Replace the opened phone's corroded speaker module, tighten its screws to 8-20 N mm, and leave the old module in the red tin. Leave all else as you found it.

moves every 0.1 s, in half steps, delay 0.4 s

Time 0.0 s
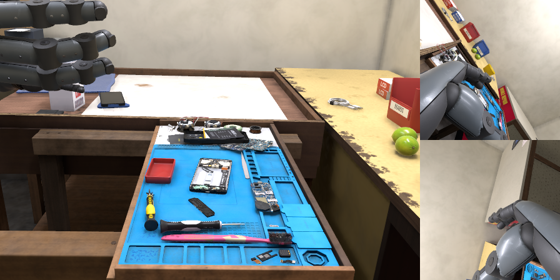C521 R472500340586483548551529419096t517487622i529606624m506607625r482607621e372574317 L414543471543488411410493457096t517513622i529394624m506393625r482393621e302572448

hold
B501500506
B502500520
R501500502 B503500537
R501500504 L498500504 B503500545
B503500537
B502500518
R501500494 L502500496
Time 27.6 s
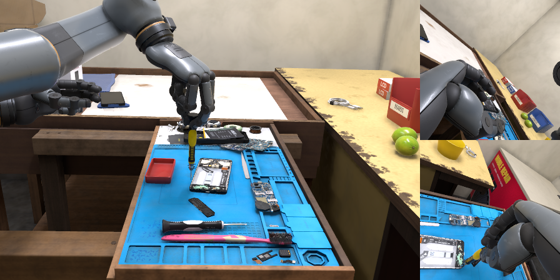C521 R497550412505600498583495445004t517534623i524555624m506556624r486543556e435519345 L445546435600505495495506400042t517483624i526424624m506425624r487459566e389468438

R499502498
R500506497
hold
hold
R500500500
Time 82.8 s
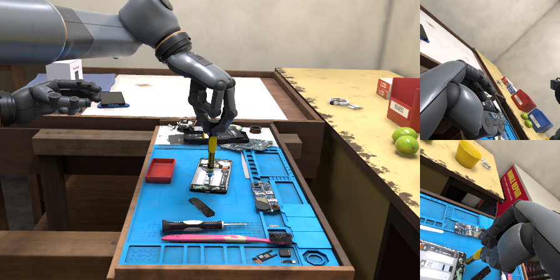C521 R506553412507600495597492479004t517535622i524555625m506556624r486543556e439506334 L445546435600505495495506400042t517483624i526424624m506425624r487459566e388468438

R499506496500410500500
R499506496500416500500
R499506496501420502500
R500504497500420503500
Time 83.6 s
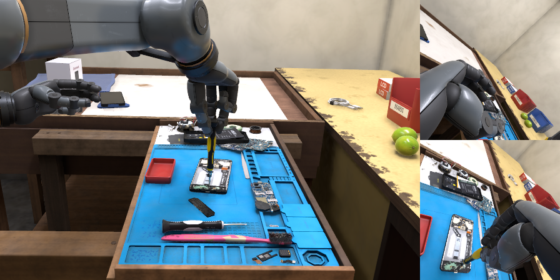C521 R505553412506600506536493593004t517535622i524555625m506556624r486543556e438504319 L445546435600505495495506400042t517483624i526424624m506425624r487459566e388468438

R497504500500466500500
R499504498498490501500
hold
hold
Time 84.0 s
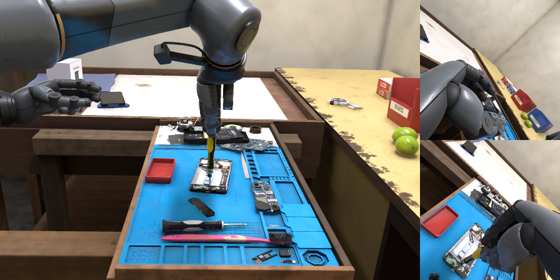C521 R505553411502600509483492598004t517535622i524555625m506556624r486543556e439507336 L445546435600505495495506400042t517483624i526424624m506425624r487459566e388468438

hold
R502496499
R502490499499506498500
R504490499499532498500t500508498i500496499
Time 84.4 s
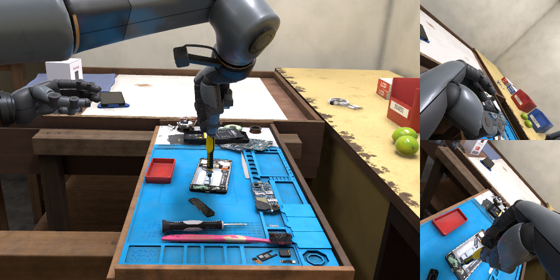C521 R504553411500600509473491596004t517535622i524555625m506556624r486543556e439507339 L445546435600505495495506400042t517483624i526424624m506425624r487459566e388468438

R503494500500558500500t500506499m500495498
R500498500500572500500t500507498e495492407
R498500501500578500500t500509497m500495497
R500502503500580500500t500511497i500495498m500494497
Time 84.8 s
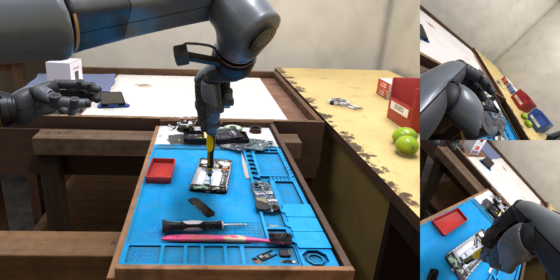C521 R505552411501600508478492597004t517535622i524555625m506556624r486543556e439507334 L445546435600505495495506400042t517483624i526424624m506425624r487459566e388468438

R501498504502580499500e491508466
R501498504503584500500t501511497e493530485
R502500503503588500500
R503502500502596499500
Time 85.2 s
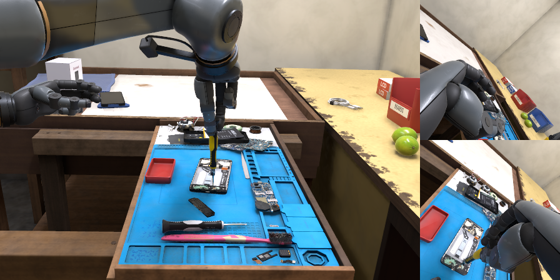C521 R505552411505600505531493595004t516535623i524555625m506556624r486543556e437504318 L445546435600505495495506400042t517483624i526424624m506425624r487459566e388468438

R504498502500606497500
R501500502499612498500
R503498500500612500500e507504599
R503498500500612500500
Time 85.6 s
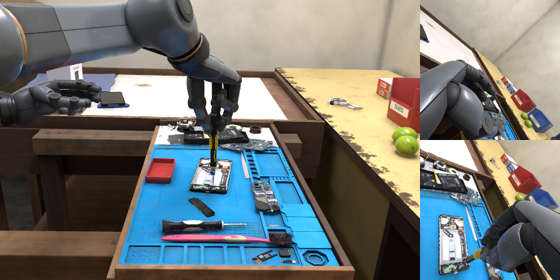C521 R505552411507600502580493559004t516535623i524555625m506556624r486543556e437509318 L445546435600505495495506400042t517483624i526424624m506425624r487459566e388468438

R502498499498610501500
R497500500498594501500e481492625
R494502499497574502500e475472601
R496500498497562502500e470466598
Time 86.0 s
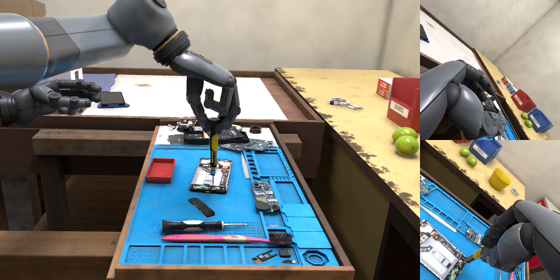C521 R506552411507600497598492482004t516535623i524555625m506556624r486543556e438511338 L445546435600505495495506400042t517483624i526424624m506425624r487459566e388468438

R499498498497554500500e460472601
R498498501499534498500
R498496501
hold
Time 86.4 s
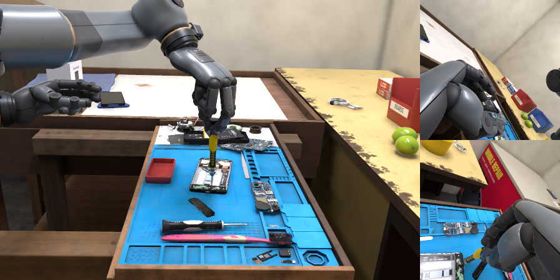C521 R506552411503600493568493427004t516535623i524555625m506556624r486543556e433507361 L445546435600505495495506400042t517483624i526424624m506425624r487459566e388468438

hold
hold
hold
hold
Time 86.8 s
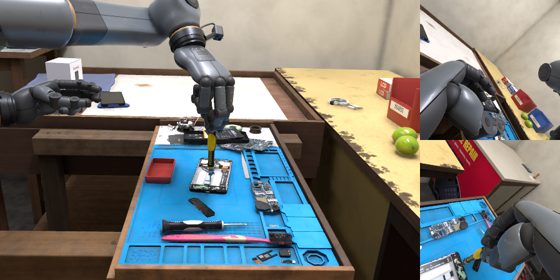C521 R506552411502600491552492415004t516535623i524555625m506556624r486543556e429505370 L445546435600505495495506400042t517483624i526424624m506425624r487459566e388468438

hold
hold
R498502504
R499504508
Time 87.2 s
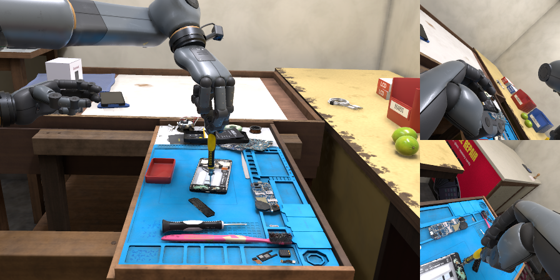C521 R506552411502600491552492415004t516535623i524555625m506556624r486543556e429505370 L445546435600505495495506400042t517483624i526424624m506425624r487459566e388468438

hold
hold
hold
hold
hold
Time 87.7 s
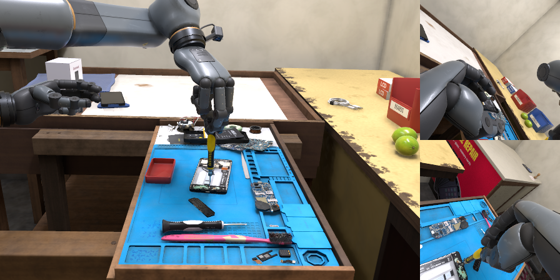C521 R506552412502600491552492415004t516535623i524555625m506556624r486543556e428506372 L445546435600505495495506400042t517483624i526424624m506425624r487459566e388468438

R498502501
R498506501
R500508500
R500506500
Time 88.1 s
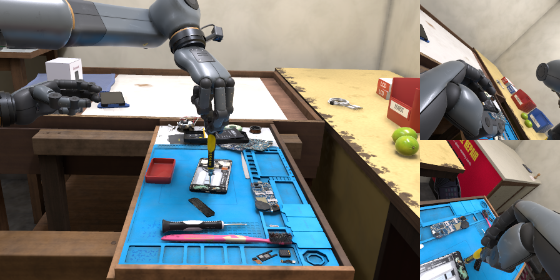C521 R506552412502600491552492415004t516535623i524555625m506556624r486543556e428506372 L445546435600505495495506400042t517483624i526424624m506425624r487459566e388468438

R500506500
hold
hold
R500508500501482502500
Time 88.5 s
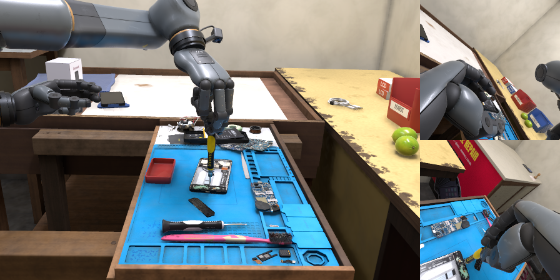C521 R505553412502600491552492415004t516535623i524555625m506556624r486543556e427506372 L445546435600505495495506400042t517483624i526424624m506425624r487459566e388468438

R498506501501462502500
R498506497500454500500
R498506497500454500500e529514424
R496506501501444502500
R496506501500418503500
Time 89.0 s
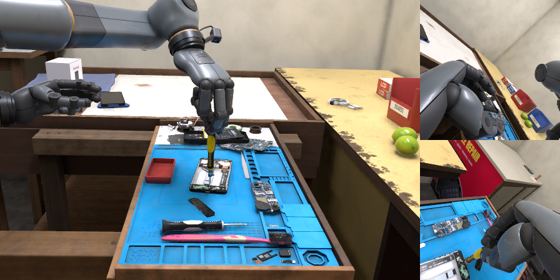C521 R506553413503600492560492420004t516535623i524555624m506556624r486543556e432506364 L444546435600505495495506400042t517483624i526424624m506425624r487459566e388468438

R496506498498398501500
R495506494500390500500e508496374
R493506495501390502500e497492387
R493506495500388503500e491490405
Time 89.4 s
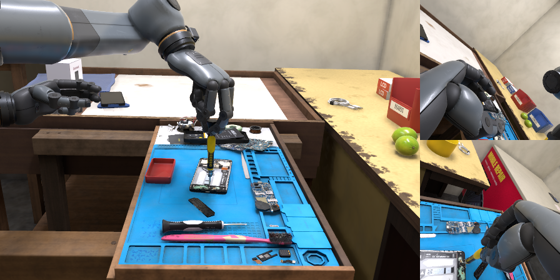C521 R505553413506600494586492450004t516535623i524555624m506556624r486543556e438508345 L445546435600505495495506400042t517483624i526424624m506425624r487459566e388468438

R496506495501392502500e490488429
R498506494501404502500t502511496
R499508493501414502500
R502508493500418500500
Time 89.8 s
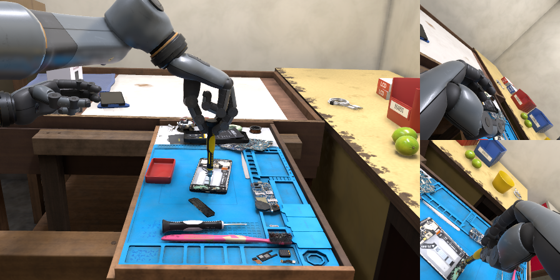C521 R504553413508600499596492527004t516535623i524555624m506556624r486543556e438506321 L445546435600505495495506400042t517483624i526424624m506425624r487459566e388468438

R502506493500420500500
R501506494501420502500
R502504496501422502500e509528557
R502504496500426500500
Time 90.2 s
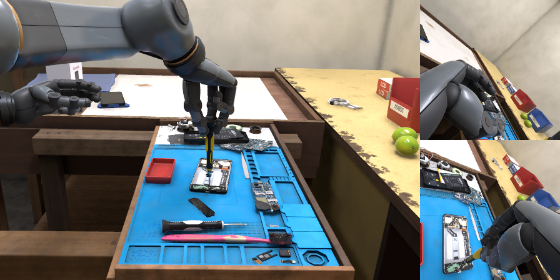C521 R504553412507600504557493582004t517535623i524555625m506555624r486543556e437504316 L445546435600505495495506400042t517483624i526424624m506425624r487459566e389468438

R500504497500428500500
R499506498500448503500
R497506500500476503500
R499504498
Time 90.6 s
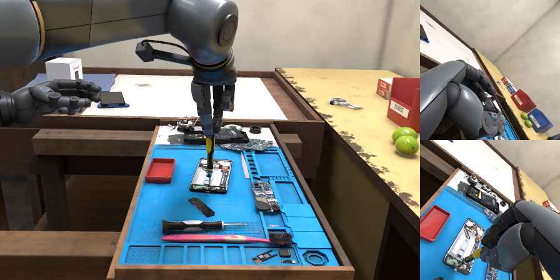C521 R504553411504600508503492600004t517535623i524555625m506555624r486543556e438508326 L445546435600505495495506400042t517483624i526424624m506425624r487459566e388468438

hold
hold
R500500500
R500492500
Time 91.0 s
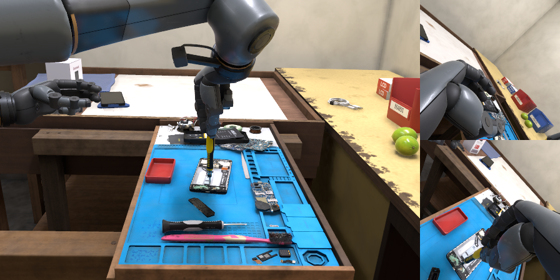C521 R504553410501600509474492596004t517535623i524555625m506555624r486543556e439507337 L445546435600505495495506400042t517483624i526424624m506425624r487459566e388468438

R502490499500522500500t501510497m500495498
R500494500500552500500t500507498i500496499m500496499
R497498500500570500500t500508498m500496498
R497498502500576500500t501509497i500495498m500495497
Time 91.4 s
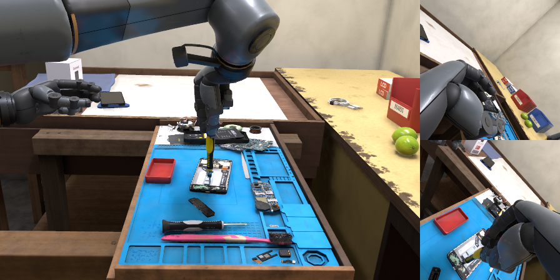C521 R504553410501600508474492596004t517535623i524555625m506556624r486543556e439506337 L445546435600505495495506400042t517483624i526424624m506425624r487459566e388468438

R497500505500578500500t501511497i500494498m500494497
R498502507502580499500t501511496e491496459
R498500507502586499500i500495498e492522481
R499500506503590500500
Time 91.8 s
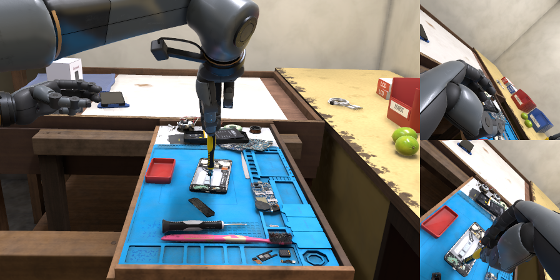C521 R504552410504600507512493599004t517535623i524555625m506556624r486543556e438507320 L445546435600505495495506400042t517483624i526424624m506425624r487459566e388468438

R504502505502596499500
R504500505502604499500
R504498505500610500500
R505498503500612500500e509504602
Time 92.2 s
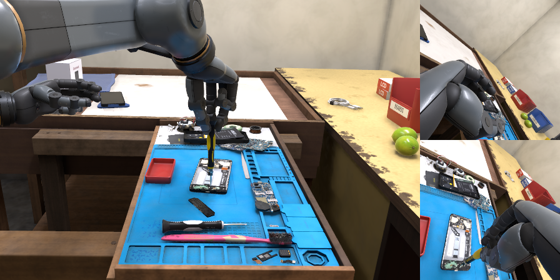C521 R504552411507600503567493574004t517535623i524555625m506556624r486543556e436509316 L445546435600505495495506400042t517483624i526424624m506425624r487459566e389468438

R505498503499612498500
R504498502497612500500
R501498502498596501500
R498500501498572501500e479480603
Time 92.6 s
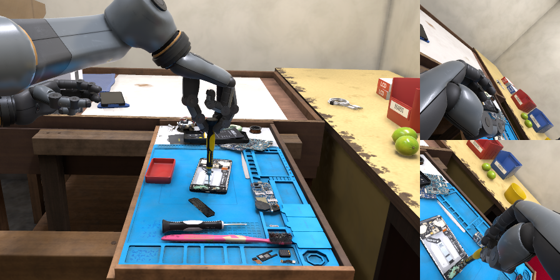C521 R505552412507600499599493507004t517535622i524555624m506556624r486543556e438512331 L445546435600505495495506400042t517483624i526424624m506425624r487459566e388468438

R497502500498556501500e478468581
R499500498498550501500e470468585
R502498499498544501500
R501496502499526498500
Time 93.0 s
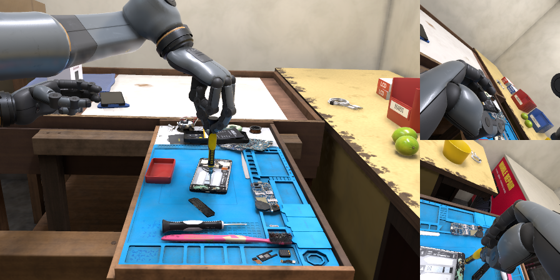C521 R506552412504600494578493438004t517535622i524555624m506556624r486543556e435510355 L445546435600505495495506400042t517483624i526424624m506425624r487459566e388468438

R498498501499508498500
Rt500508498m500495498
Rt500506498i500496499m500496498
hold
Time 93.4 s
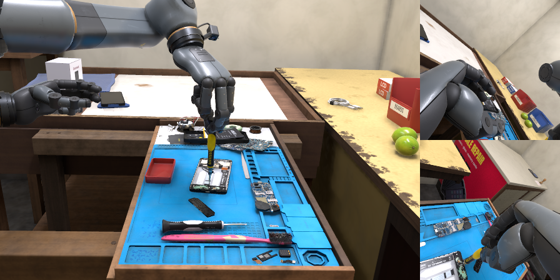C521 R506552412501600492553493415004t517535622i524555624m506556624r486543556e428506372 L445546435600505495495506400042t517483624i526424624m506425624r487459566e388468438

R498500501
R499502498t501507498
R501504494
hold
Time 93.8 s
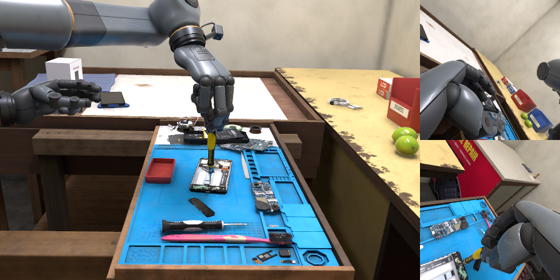C521 R506552412502600492552492415004t517535623i524555625m506556624r486543556e427506372 L445546435600505495495506400042t517483624i526424624m506425624r487459566e388468438

R499500498
hold
hold
hold
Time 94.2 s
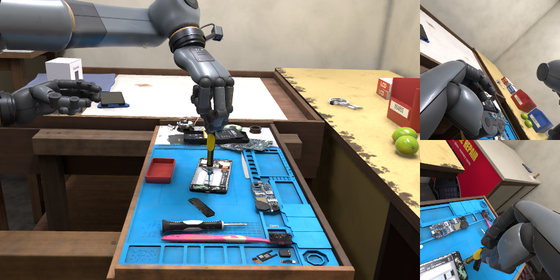C521 R506552411502600492552492415004t517534623i524555625m506556624r486543556e428506371 L445546435600505495495506400042t517483624i526424624m506425624r487459566e388468438

R503500500
hold
R501500502
hold
hold
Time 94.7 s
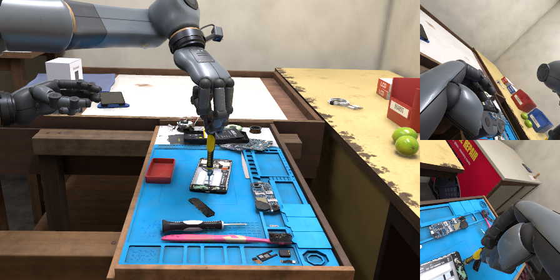C521 R506552411502600492552492415004t517534623i524555625m506556624r486543556e428507371 L445546435600505495495506400042t517483624i526424624m506425624r487459566e388468438

hold
hold
hold
R500500497
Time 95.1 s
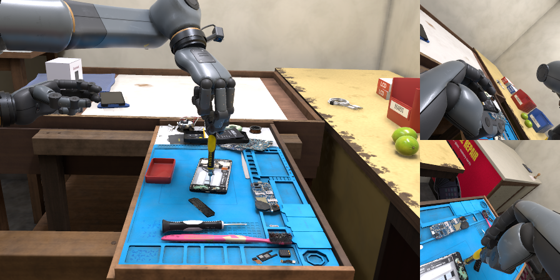C521 R506553412502600492552492415004t517534623i524555625m506556624r486543556e428506372 L445546435600505495495506400042t517483624i526424624m506425624r487459566e388468438

hold
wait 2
R498498501
R500498503
hold
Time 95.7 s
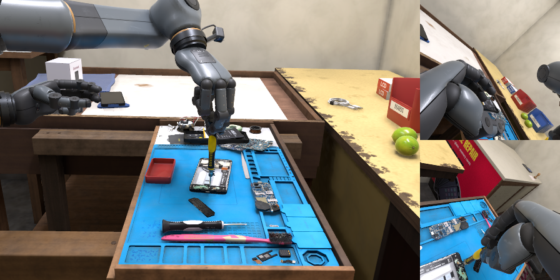C521 R506553411502600492552492415004t517534623i524555625m506556624r486543556e428507371 L445546435600505495495506400042t517483624i526424624m506425624r487459566e388468438

hold
hold
hold
R499504498
R500506500
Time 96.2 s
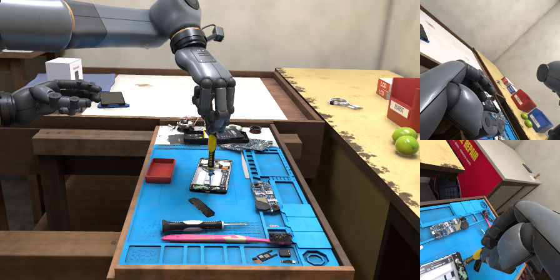C521 R506552412502600492552492415004t517534623i524555625m506556624r486543556e428506372 L445546435600505495495506400042t517483624i526424624m506425624r487459566e388468438

R500506500
R500504500
hold
Rt500509497i500495498
R500504500t501511497m500495498
R500506500501496502500
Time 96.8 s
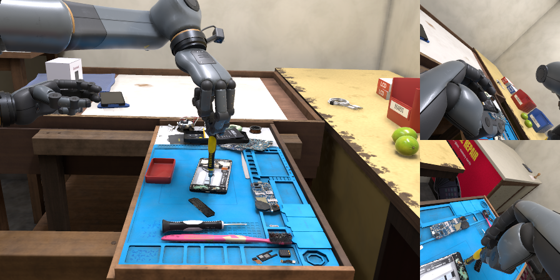C521 R506553412502600492552492415004t517534623i524555625m506555624r486543556e427507372 L445546435600505495495506400042t517483624i526424624m506425624r487459566e388468438

R500504500501480502500i500495498
R498504501500462500500
R498504501500454500500
R498504501500450500500
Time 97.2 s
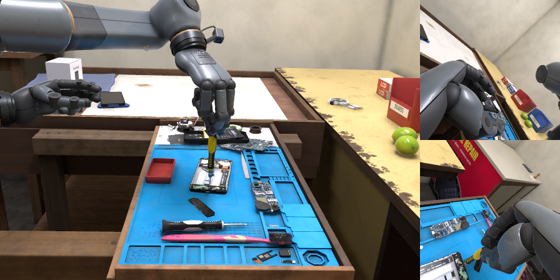C521 R506553412502600492552492415004t517535623i524555624m506555624r486543556e428507371 L445546435600505495495506400042t517483624i526424624m506425624r487459566e388468438

R497504502500436500500
R497504502498414501500
R496504501500396503500
R494504499501388502500e505492374
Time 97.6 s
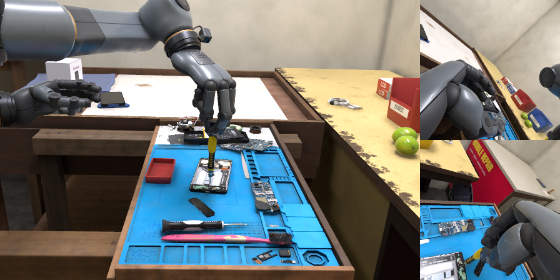C521 R506553412504600492573492432004t517535623i524555624m506556624r486543556e435508355 L445546435600505495495506400042t517483624i526424624m506425624r487459566e388468438

R493506498501388502500
R493506498500388500500
R496506498500394500500
R498506497501406502500e492486461
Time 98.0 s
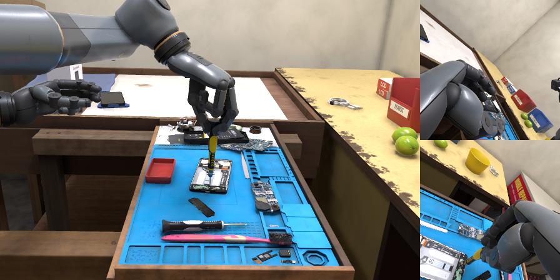C521 R506553413508600496599492491004t517535623i524555624m506556624r486543556e439508331 L445546435600505495495506400042t517483624i526424624m506425624r487459566e388468438

R498506494501414502500
R498506494501420502500
R499506496500422500500
R500506497500420500500
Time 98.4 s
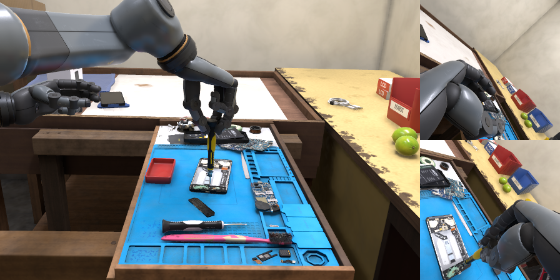C521 R505553413508600502577492564004t517535623i524555624m506556624r486543556e437506317 L445546435600505495495506400042t517483624i526424624m506425624r487459566e388468438

R500504497500420500500e508526562
R499504496500424503500
R498504497500430503500
R497504500501454502500
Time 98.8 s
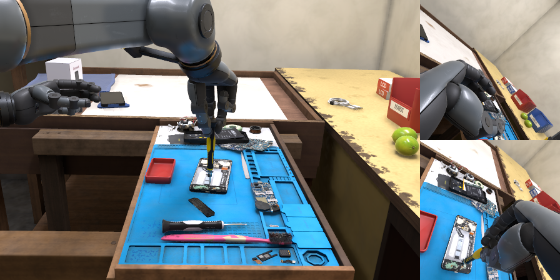C521 R504553412506600506528493596004t517535623i524555624m506556624r486543556e438506320 L445546435600505495495506400042t517483624i526424624m506425624r487459566e389468438

hold
R499504498
hold
R500504500
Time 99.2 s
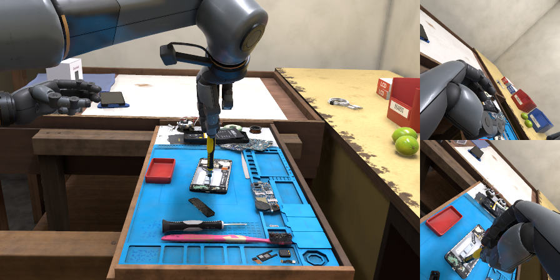C521 R504553411501600509477492597004t517535623i524555624m506556624r486543556e439507337 L445546435600505495495506400042t517483624i526424624m506425624r487459566e388468438

R500496500
R500490500500504500500
R501490502500530500500t501509497m500495498
R501496502500560500500t500507498i500496499m500496499
